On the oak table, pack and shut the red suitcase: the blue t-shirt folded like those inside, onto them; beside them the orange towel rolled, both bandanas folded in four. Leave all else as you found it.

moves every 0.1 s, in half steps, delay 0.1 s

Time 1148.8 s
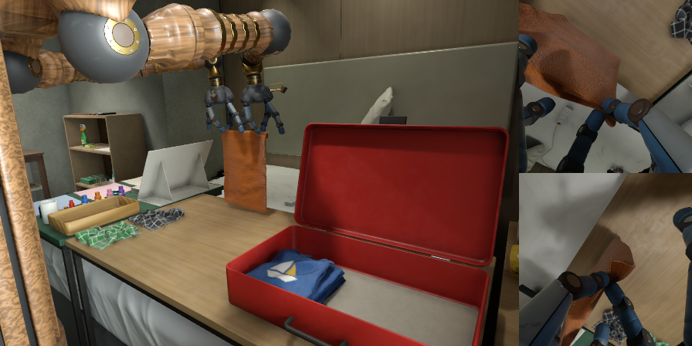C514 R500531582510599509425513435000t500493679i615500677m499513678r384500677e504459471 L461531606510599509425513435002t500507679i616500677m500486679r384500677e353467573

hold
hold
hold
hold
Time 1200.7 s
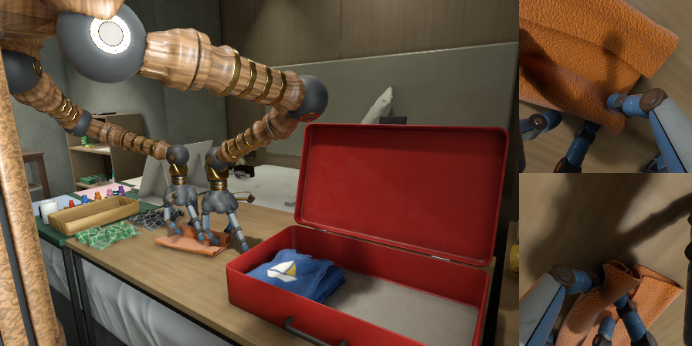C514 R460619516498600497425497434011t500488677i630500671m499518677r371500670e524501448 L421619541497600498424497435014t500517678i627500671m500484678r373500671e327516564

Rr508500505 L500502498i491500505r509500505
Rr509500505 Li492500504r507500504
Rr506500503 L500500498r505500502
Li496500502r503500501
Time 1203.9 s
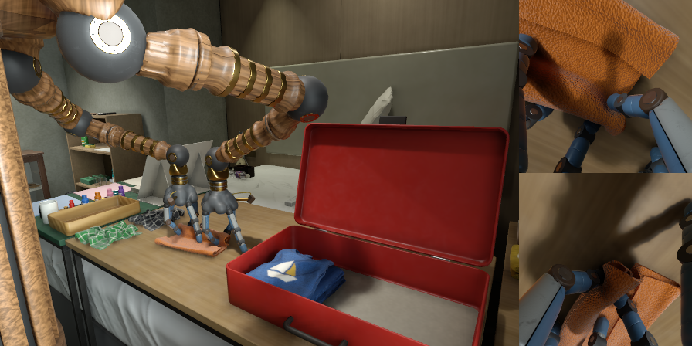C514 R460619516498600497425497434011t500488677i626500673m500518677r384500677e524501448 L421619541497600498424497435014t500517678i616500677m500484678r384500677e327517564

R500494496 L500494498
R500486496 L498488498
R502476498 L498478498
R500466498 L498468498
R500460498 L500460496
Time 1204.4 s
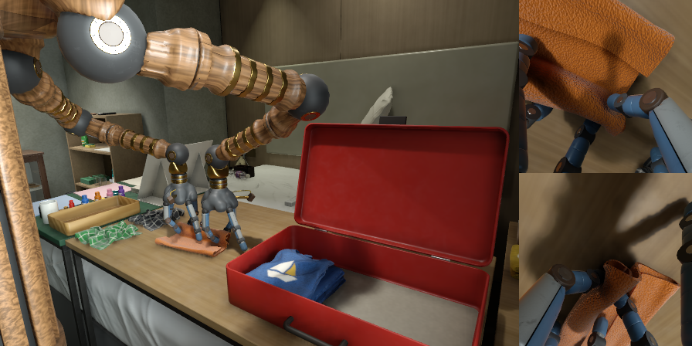C514 R460616516498600498425497434011t500488677i626500673m500518677r384500677e525499448 L421616541498600498424497435014t500517678i616500677m500484678r384500677e325514565

R502458498 L500458498
R502458500498502502500e506478498 L500456498498500502500
R504458502498502504500e506476498 L502456502498498504500
R506458502498500504500e506476498 L506458504498500504500
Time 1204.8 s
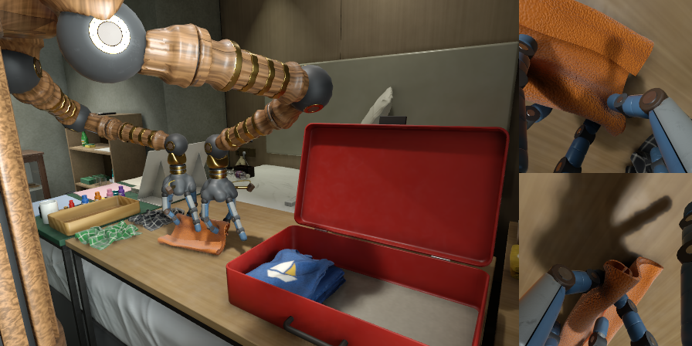C514 R460607516497600497424496435011t500488677i626500673m500518677r384500677e526493447 L421607541497600498425496434014t500517678i616500677m500484678r384500677e325510567

R506458504 L506460504
R508458508498500502500 L508458508498500502500e510472510
R508458508496500504500 L508458510496500504500
R508460510 L507460512
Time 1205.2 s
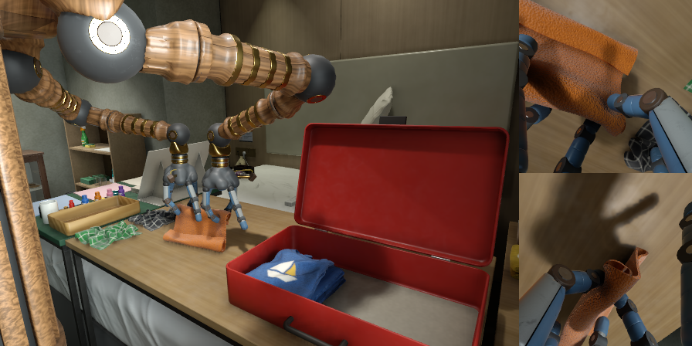C514 R461597518495600496424493435011t500488677i626500673m500518677r384500677e528489446 L422598543495600496425494435014t500517678i616500677m500484678r384500677e327504569

R509462512498500502500 L509460512498500504500
R511462515498500504500 L511462515498500504500
R513462517496500504500 L513464517498500504500
R513464519496500504500e493484512 L513464519498500504500
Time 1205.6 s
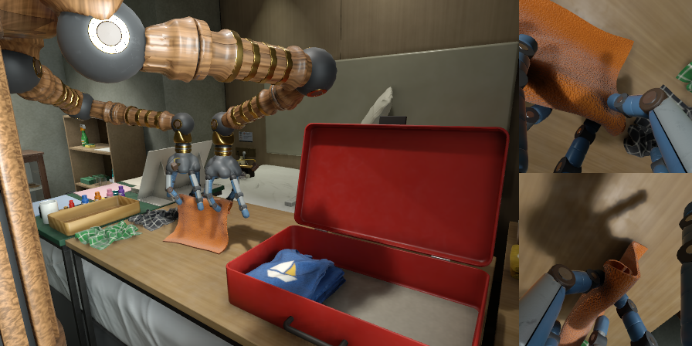C514 R463589521492600494425490435011t500488677i626500673m500518677r384500677e528485447 L424589546493600494425490435014t500517678i616500677m500484678r384500677e329500570

R513468521498500504500 L515466521498500504500
R515468521498500504500 L515470523496500504500
R519470523 L517470523496500504500
R519472525498500502500 L517472525498500504500
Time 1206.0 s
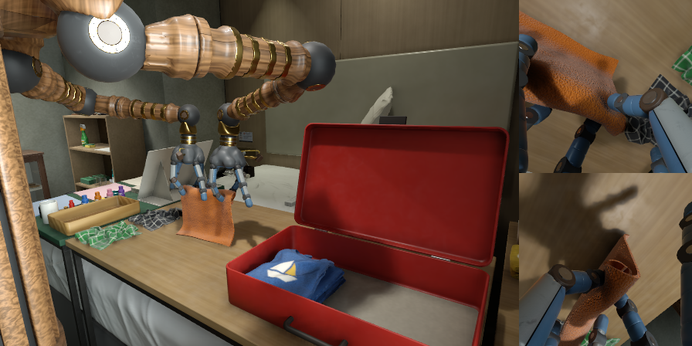C514 R466582527490599491425486435011t500488677i626500673m500519678r384500677e527482448 L428582552490599491425486435013t500517678i616500677m500484677r384500677e333496571

R519474525496500504500 L519474527e530482505
R517478525 L517476525498500504500e528482505
R515482521498500502500 L515480521e528490503
R511486515 L511486515e518492503
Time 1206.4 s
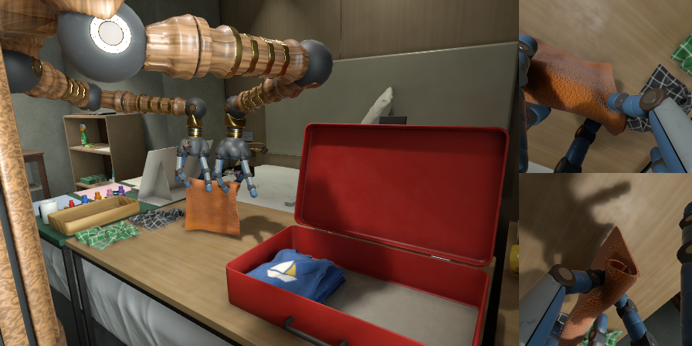C514 R470577533488599489425484436011t500488677i626500673m500519678r384500677e525481450 L432577558487599489426483435013t500517678i616500677m500485677r384500677e338492572

R508490510500500502500 L508490508
R504494502 L504494504500500502500
R502496498
hold
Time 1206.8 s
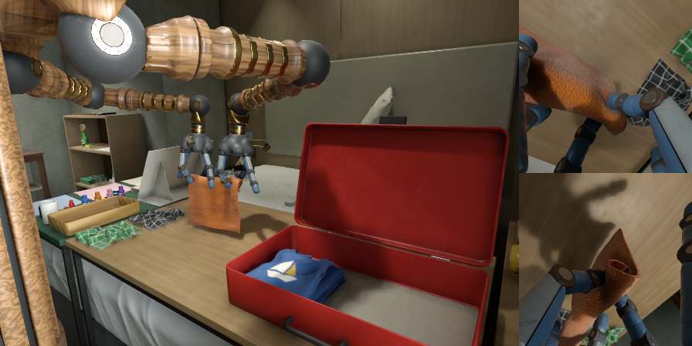C514 R472575535487598488426482436011t500488677i626500673m500519678r384500677e525482451 L433576560486598489426482435013t500517678i616500677m500485677r384500677e339491572

hold
hold
hold
hold
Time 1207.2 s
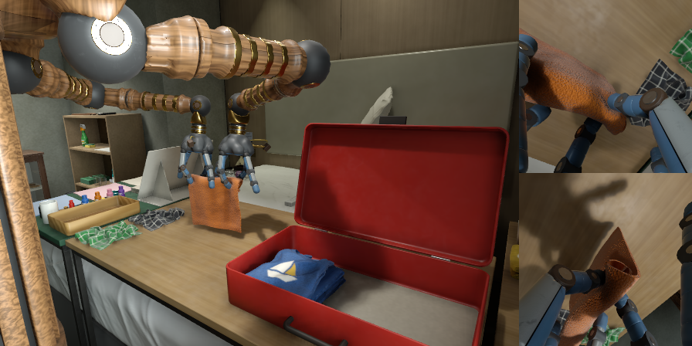C514 R472575535487598489425482436011t500488677i626500673m500519678r384500677e525482451 L433576560486598489426482435013t500517678i616500677m500485677r384500677e339491572

hold
hold
hold
hold
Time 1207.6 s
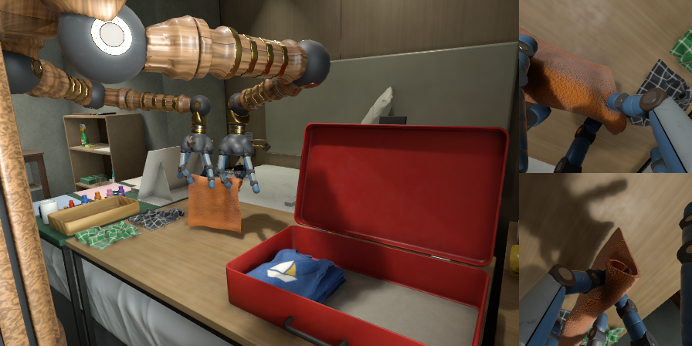C514 R472575535487598489425482436011t500488677i626500673m500519678r384500677e525482451 L433576560486598489426482435013t500517678i616500677m500485677r384500677e339491572

hold
hold
hold
hold
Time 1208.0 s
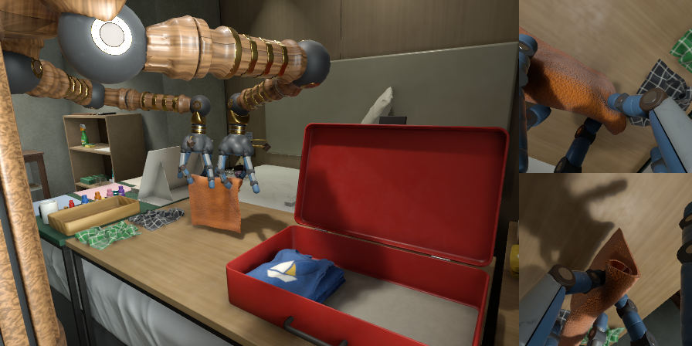C514 R472575535487598489425482436011t500488677i626500673m500519678r384500677e525482451 L433576560486598489426482435013t500517678i616500677m500485677r384500677e339491572

hold
hold
hold
hold
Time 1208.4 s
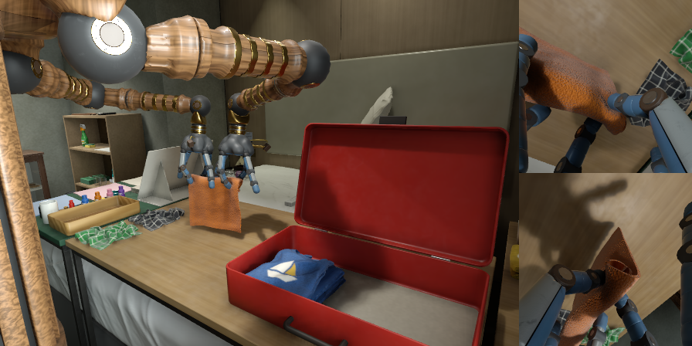C514 R472575535487598489425482436011t500488677i626500673m500519678r384500677e525482451 L433576560486598489426482435013t500517678i616500677m500485677r384500677e339491572

hold
R500504496 L500502496
R500510496e496506504 L500508496
R500516496498500502500e494512506 L498516496498500502500
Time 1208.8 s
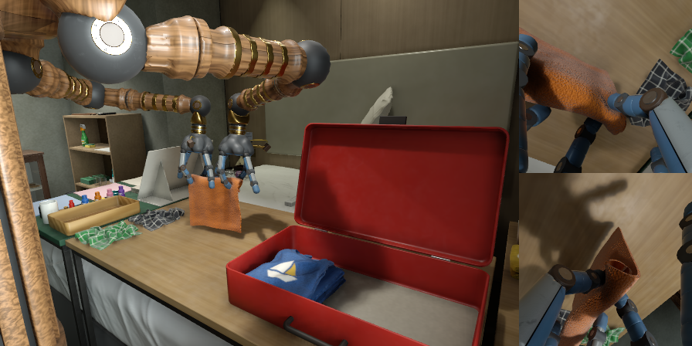C514 R472576535487598488425482436011t500488677i626500673m500519678r384500677e525482451 L433577560486598489426482435013t500517678i616500677m500485677r384500677e339492572

R500522496496500504500e492520508 L498522496496500504500
R498528496496500504500e492526508 L498526494496500504500
R498528494498500506500e494526506 L496528492496500506500
R496528490496500506500 L495528488496500506500
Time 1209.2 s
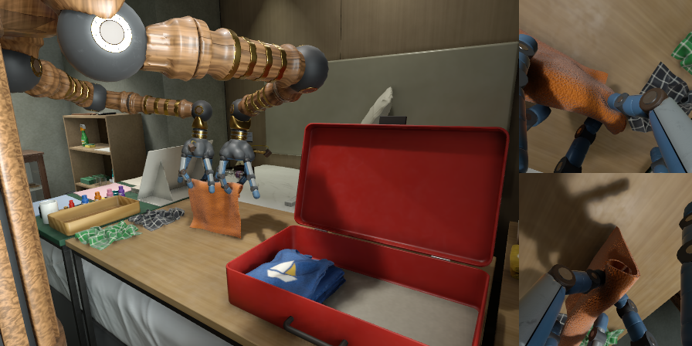C514 R471582535484598486426479436011t500488677i626500673m500519678r384500677e524486452 L433582559484598486426479436013t500518678i616500677m500485677r384500677e341495572

R495526488494500506500 L495526486496500506500
R491524482494500508500 L491522482494500508500
R487520477494500508500 L487518477494500508500
R487516475494500508500 L485516473494500508500
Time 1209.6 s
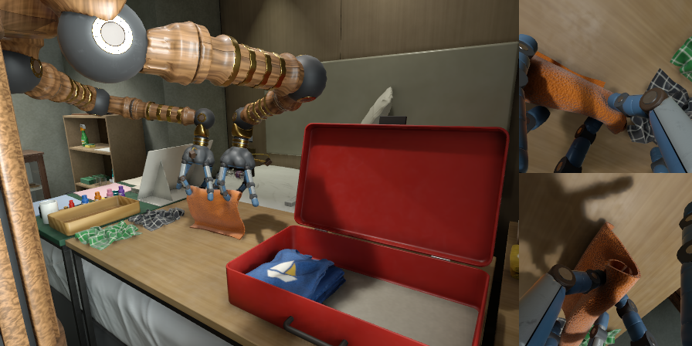C514 R470588532479596481427472437011t500489677i626500673m500519678r384500677e523492452 L431588556479596481428472437013t500518678i616500677m500486677r384500677e343499571

R487516473494500508500 L485516473494500508500
R487518473494500508500 L487518477494500510500
R487520475494500510500e496524498 L489518477492500510500
R489520477491500512500e492524504 L489520477492500510500
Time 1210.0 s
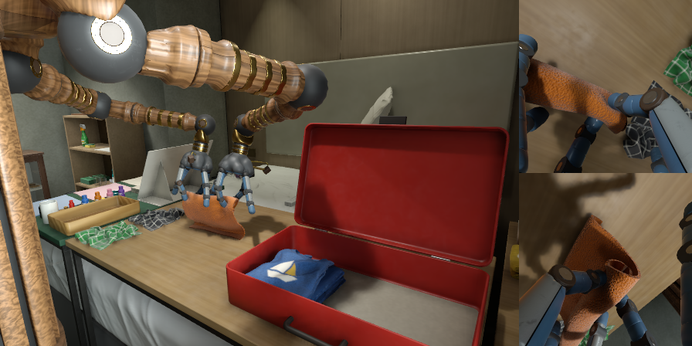C514 R466592526473594477429465439010t500489677i626500673m500519678r384500677e524496450 L427592551473593476430464439013t500518678i616500677m500486676r384500677e345503570

R489520479489500512500 L487522477491500512500
R489520479489500512500 L487522479491500512500
R489522477491500512500 L489520479489500512500
R489522477491500512500 L489520479489502512500
